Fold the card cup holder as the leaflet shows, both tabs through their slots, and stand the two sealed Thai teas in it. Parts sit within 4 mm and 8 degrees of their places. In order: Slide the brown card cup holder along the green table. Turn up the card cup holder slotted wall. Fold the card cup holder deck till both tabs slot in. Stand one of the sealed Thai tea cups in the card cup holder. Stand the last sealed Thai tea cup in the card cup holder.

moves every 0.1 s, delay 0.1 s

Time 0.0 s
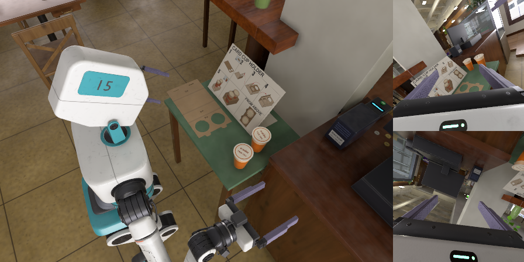C557 R570694314587507549450524584128e490758258 L470731461597507475474537411128e370777434

hold
B496500495
B487500483
B474501467
R497499498 L499499499 B462502452
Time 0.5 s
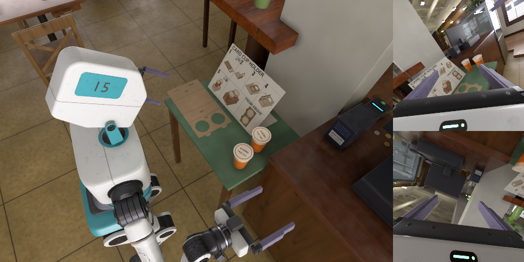C557 R563694304589507545455523586128e479757253 L470732456595507470470537412128e369777434

R497499498 L499499499 B454502441
B449503435
R500500499 L500500499 B448503434
B452503438
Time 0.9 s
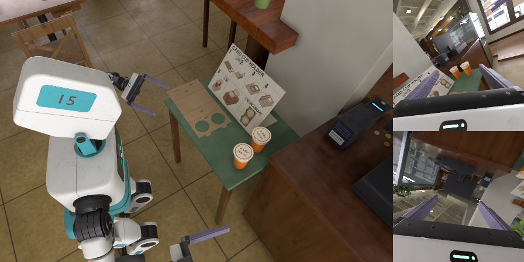C557 R527694270596507527472523593128e436758237 L467731437587507452453537420128e363777436

B459502446
B468501458
B479501474
R502501501 L501501501 B491501491
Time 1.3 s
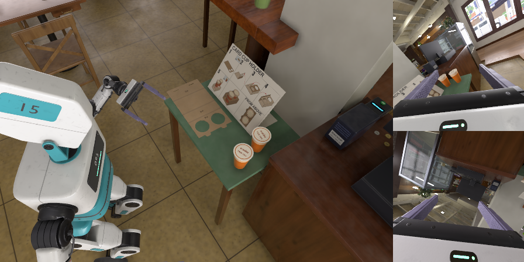C557 R499693252599507514485523596128e405758231 L462731425580507441443537427128e359777438

R504501502 L501501502 B493500507
B484499523
R498498501 B470499537
L496499501 B459498550
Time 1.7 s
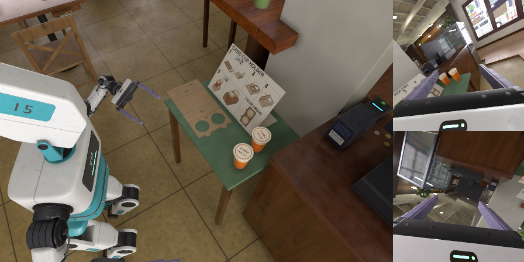C557 R499694260598507520479523595128e406757232 L450732430584507446447537423128e347777436

R499499501 B450497560
B445497566
R499500500 B444497568
B446497566
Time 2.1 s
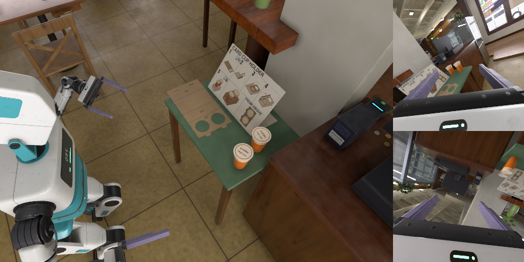C557 R491693282592507539461524589128e406757236 L409731439593507464464537414128e307777424

L501500500 B450497561
B456497553
B466498542
R501501499 B478499528
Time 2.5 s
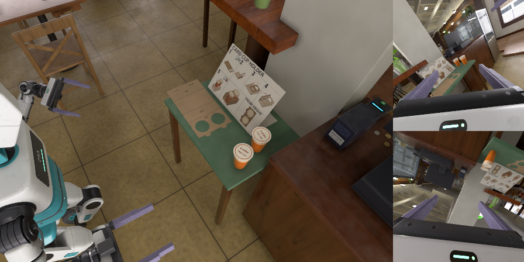C557 R482693298584507553447524581128e405757239 L374731440598507480479537409128e277777408

L503501500 B491500513
R501501499 B502500509
L502500500 B512500518
R502500501 B521501534
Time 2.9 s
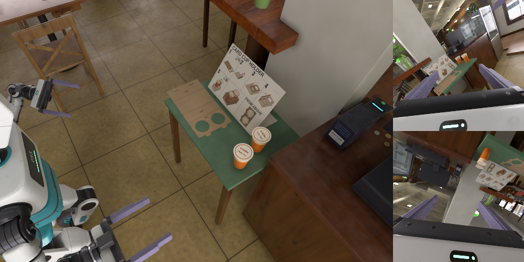C557 R483694305582507558443523578128e409758242 L370731441599507485483537409128e273777405

R502500503 L500501501 B528502549
B533502560
B536502566
L500500500 B537502567
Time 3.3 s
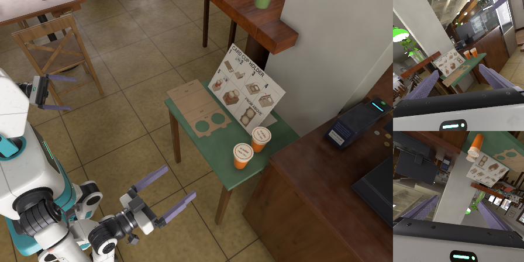C557 R499694341570507571430523567128e437757265 L363731455600507502499537407128e274777402

B536502564
B532502558
B527502548
B519501535
